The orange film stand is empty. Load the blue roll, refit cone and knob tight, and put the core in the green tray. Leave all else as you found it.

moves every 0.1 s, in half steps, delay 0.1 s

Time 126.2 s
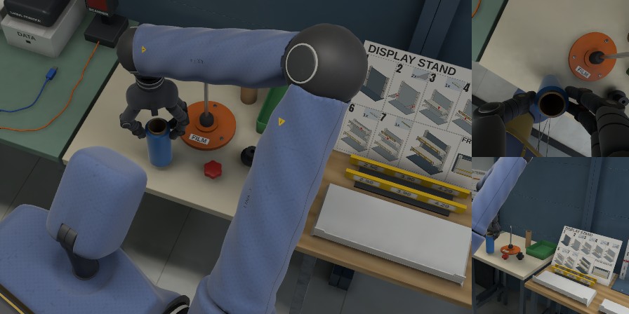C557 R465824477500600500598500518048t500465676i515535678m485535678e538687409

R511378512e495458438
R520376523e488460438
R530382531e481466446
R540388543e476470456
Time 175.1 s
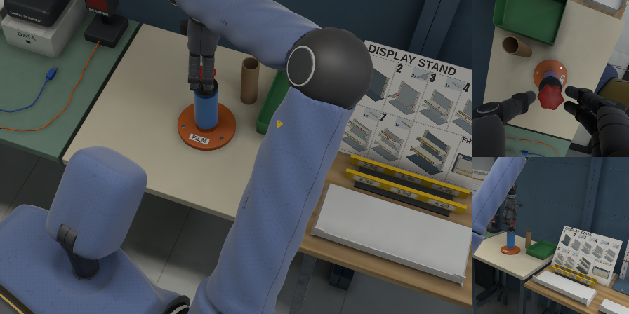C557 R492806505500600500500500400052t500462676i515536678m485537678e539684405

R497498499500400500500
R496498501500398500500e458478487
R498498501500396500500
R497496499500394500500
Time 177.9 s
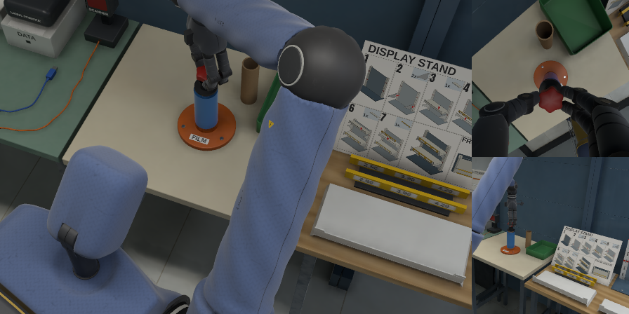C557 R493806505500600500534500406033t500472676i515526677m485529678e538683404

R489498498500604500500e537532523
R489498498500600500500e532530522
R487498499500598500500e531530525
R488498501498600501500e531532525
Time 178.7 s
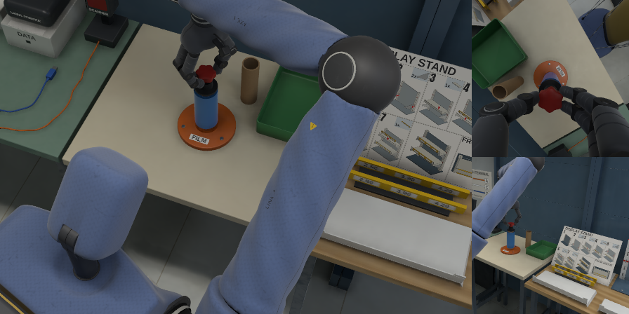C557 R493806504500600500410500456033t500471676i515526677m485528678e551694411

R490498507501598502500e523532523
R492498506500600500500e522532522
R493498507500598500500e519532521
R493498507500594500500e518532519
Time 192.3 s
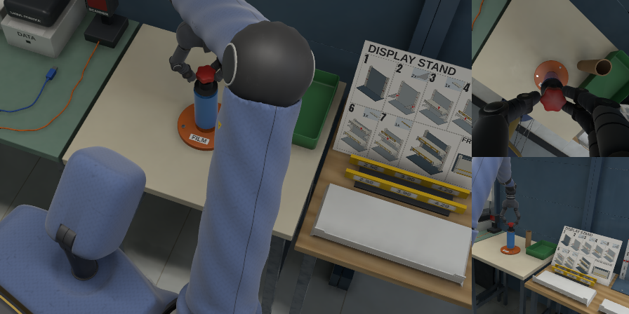C557 R492806504500600500596500528036t500471677i515529678m485530679e518673397

Rt500515494i500492497m500490496
Rt500518494i500488497m500486496
R497498499500528500500t500519494i500484496m500482495
R497498502500572500500m500481495
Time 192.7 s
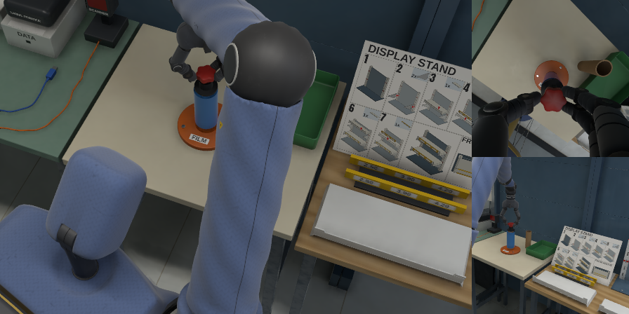C557 R491806504500600500596500529034t500473675i515529677m485530678e517673397

R498498501500598500500t500516495i500486496m500482495
R498498501500604500500t500518494i500484496m500481495
R497498499500604500500
R497498499500604500500i500485496
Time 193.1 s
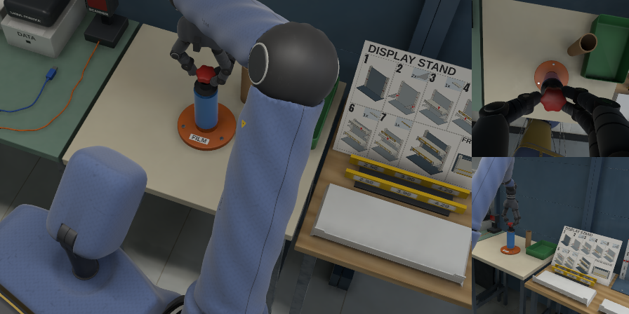C557 R492806505500600500594500465034t500473675i515528677m485530678e527677400

R494498499500606500500e543528522
R494498499500606500500
R494498499500606500500
R494498499500606500500e540532524
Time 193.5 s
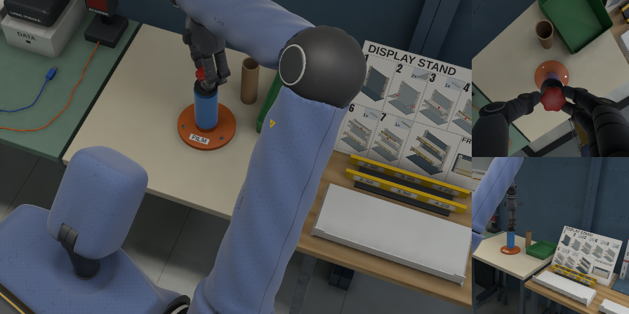C557 R493806505500600500541500409034t500473676i515528677m485529678e537683404

R493498497500606500500
R493498497498606501500
R492500498498604501500e534534526
R492500498500602500500
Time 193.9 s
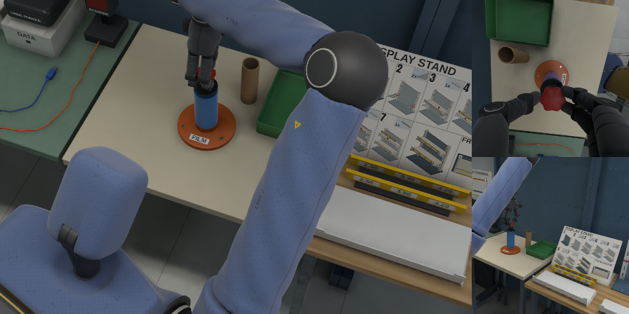C557 R493806505500600500463500407033t500472676i515527677m485528678e547690409

R492498498500600500500
R493500500498600501500i500487496m500484495e527534523
R491500501498594501500
R491498501500580500500
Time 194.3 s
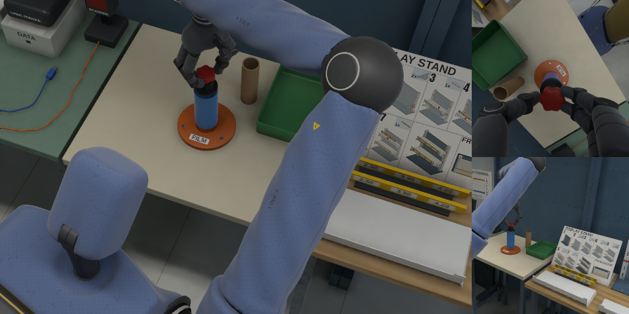C557 R494807504500600500409500459033t500471676i515526677m485528678e553696412

R492498503500568500500
R492498503500564500500t500522492i500488496m500485495e513518513
R492498503501564502500e497496499
R492498503501564502500e498496497
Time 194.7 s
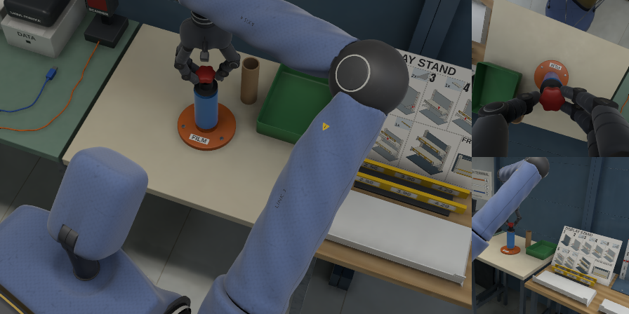C557 R493807504501600500402501518033t500471676i515526677m485527678e556699414

R494498502500564500500e508512504
R494498502501564502500e505508504
R492498503501566502500e498494497
R494498502501566502500e504502502
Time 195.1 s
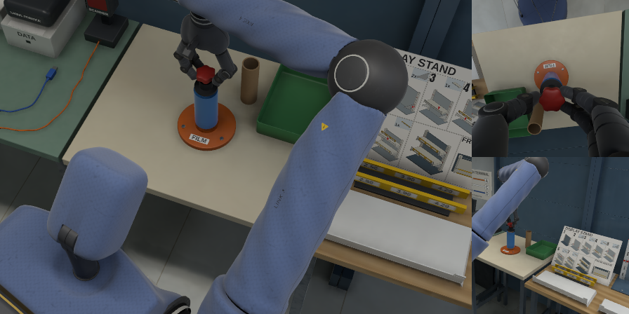C557 R493807504501600500421501562033t500471676i515525677m485527678e556699414

R494498502501566502500
R498498504500566500500i500493497e500500500
R498498504500558500500e489490495
R497496502502542499500
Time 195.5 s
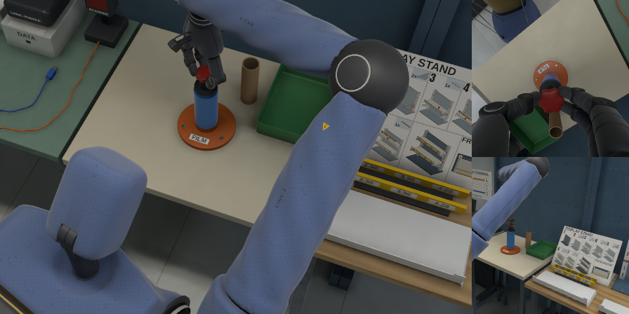C557 R492807504500600499453501588031t500472676i515523676m485528677e556699415

R499496503501530502500
R502496503500526500500
R501496502500524500500t500519493i500495499m500483495
R497498499500496500500
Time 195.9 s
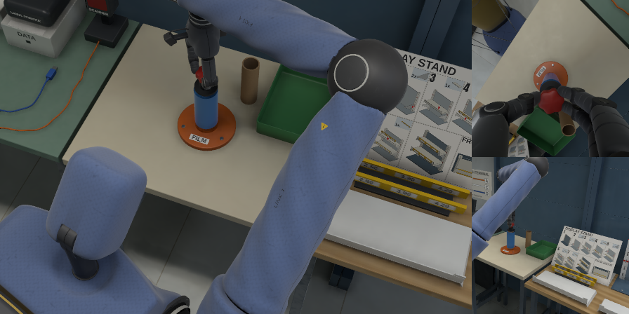C557 R492807504500600500475500597030t500473676i515522676m485529678e556700415

hold
hold
hold
hold
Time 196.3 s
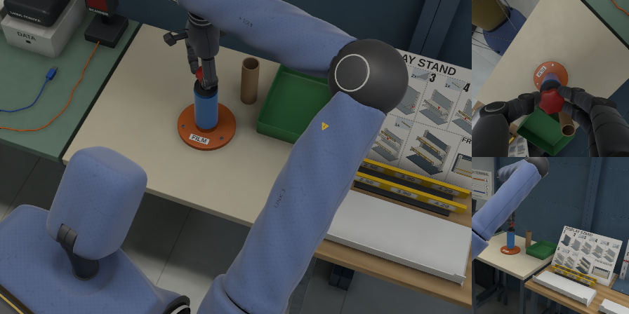C557 R492807503500600500473500596030t500474675i515522676m485529678e557700415

Rt500514495i500496498m500487496
R498496501t500505499i500498500m500495499
Rt500499500i500501500m500501500
R498494501t500498500i500502500m500502500
Rt500497500i500504500m500503500
Rt500497500i500504500m500504500
Rt500492500i500511501m500505500
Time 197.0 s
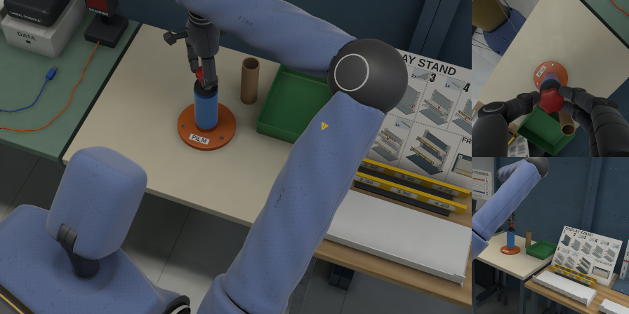C557 R492806504500600500473500596036t500470676i515525677m485531678e556700415

hold
hold
R497466499t500497500i500504500m500502500
R506438506e480470480
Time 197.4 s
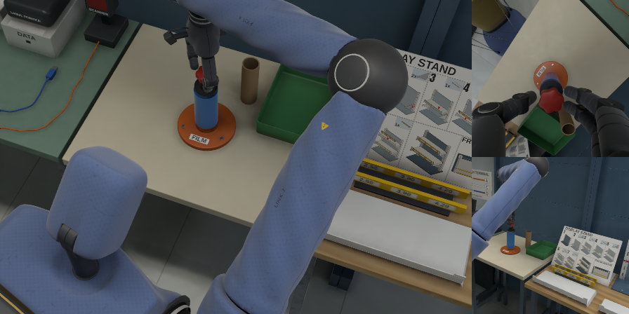C557 R492806504500600500474500596050t500463676i515535678m485536678e556700415

R538448532e464462478
R572480562e465478497
R588512578e484510523
R588538578e501532538
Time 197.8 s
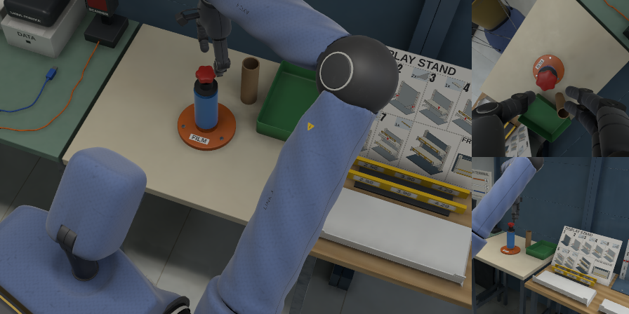C557 R500797511500600499474501596053t500461676i515537678m485537678e550693411

R577560566e513544542
R559570550e527556544
R533566528e531552537
R513552513
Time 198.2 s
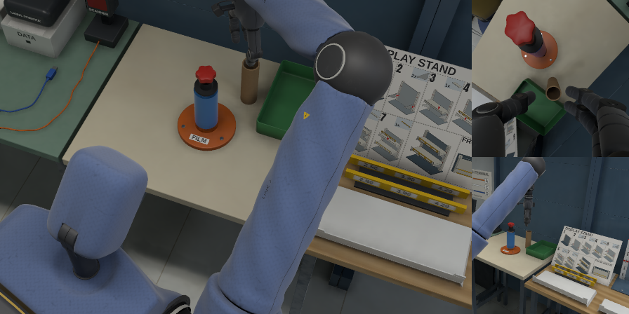C557 R517809526499600499474501596053t500461676i515537678m485537678e552702420

R501526502
R497508499
hold
hold
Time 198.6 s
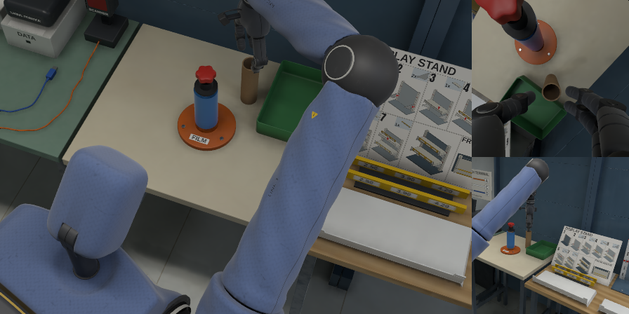C557 R520816527500600499474501596053t500461676i515537678m485537678e555706423

hold
R497520499
R496542501
R498546501
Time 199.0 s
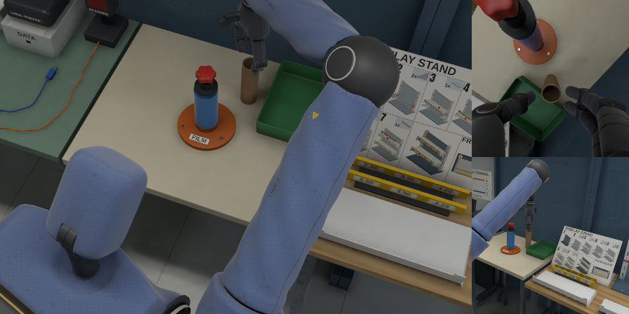C557 R520819527500600499474500596053t500461676i515537678m485537678e556707423

R497536499t500503500i500497500m500496500
R496524498t500511500i500489500m500488500
R497512499
R497504499t500510500i500490500m500490500
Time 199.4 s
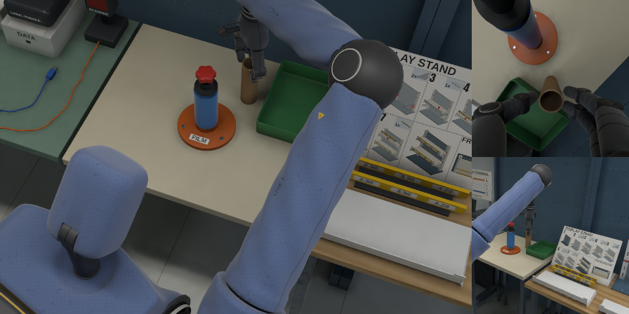C557 R520827527500600499474501596040t500468676i515531678m485530678e559712426

Rt500501500i500500499m500499500
Rt500506498i500498499m500496498
Rt500510496i500494498m500492497
hold
Rt500510497i500492498m500490497
R497494499m500490498e494498502
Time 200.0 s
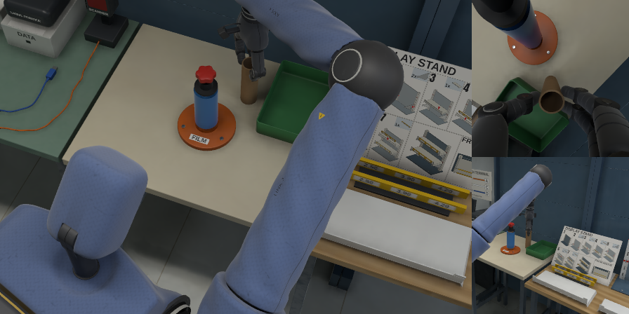C557 R520827527500600500474500596035t500471676i515528677m485528678e559713426

R497470499e487486494
R499440498e482474488
R506410498e477460477
R518396495e474454472
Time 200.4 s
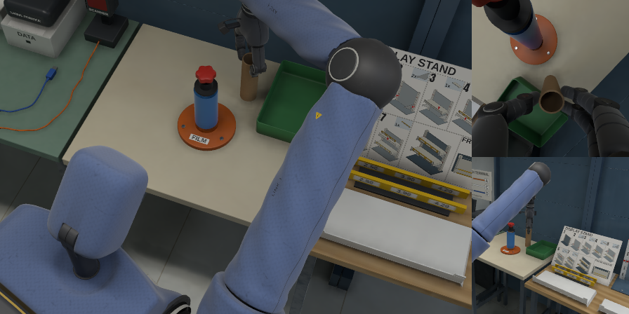C557 R520821527500600500473500596034t500471676i515528677m485528678e557709424

R541400490e482458466
R565418486e497468466
R586462481e521488470
R598506481e542506477
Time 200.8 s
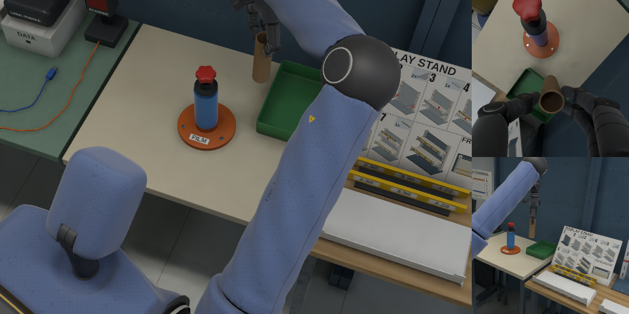C557 R529800525500600500474500596034t500471676i515528677m485528678e554699415

R595546480e555524485
R580568483e558536493
R547582488e548542504
R520584494e539544512
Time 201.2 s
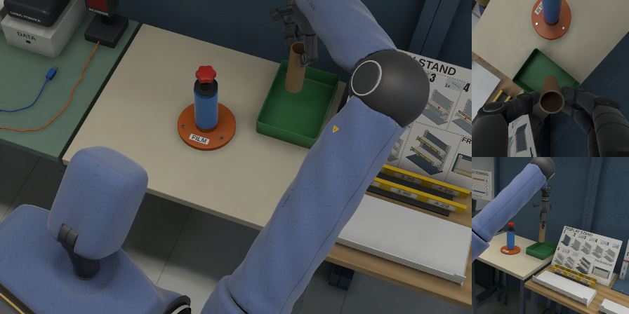C557 R550809522499600500474500596034t500471676i515528677m485528678e566703411

R503568498e529538515
R497544499e518528512
R494526499e511518509
R496518498e508514509
